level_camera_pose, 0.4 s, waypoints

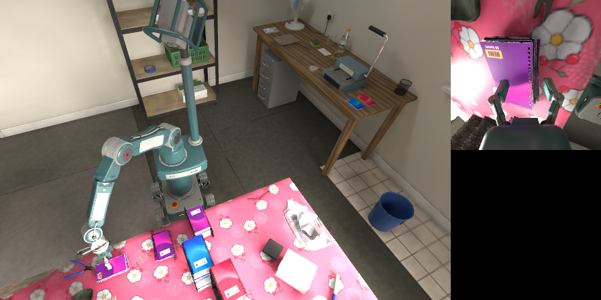R -524 1212 366, 15 94 -32, -37 35 86, 55. Base. Camera 1990, 0 76 65, 100 -1 0
R369803341515594468463535586055 B500500500

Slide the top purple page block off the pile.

R369805341515593468463535586055
